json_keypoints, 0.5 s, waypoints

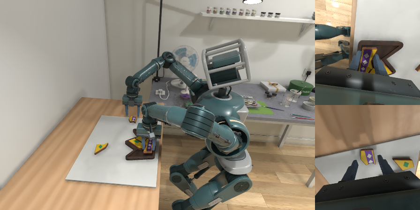R 484 -149 56, 0 0 -100, -100 7 0, 58. L 380 144 58, 0 0 -100, 99 -10 0, 36. Base. Camera 383 867 695, -4 -87 -49, -100 2 6
{"right": {"points": [484.1, -148.8, 176.3, 522.6, -151.1, 56.2, 444.8, -145.9, 56.5]}, "left": {"points": [379.4, 143.8, 177.7, 407.5, 141.3, 57.7, 351.6, 147.2, 57.7]}, "base": [0.0, 0.0, 0.000]}

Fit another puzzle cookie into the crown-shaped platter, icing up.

{"right": {"points": [484.3, -148.9, 151.9, 522.8, -151.3, 31.8, 445.0, -146.1, 32.1]}, "left": {"points": [379.4, 143.7, 160.1, 405.3, 141.7, 40.1, 353.8, 146.6, 40.1]}, "base": [-0.2, 0.0, 0.000]}
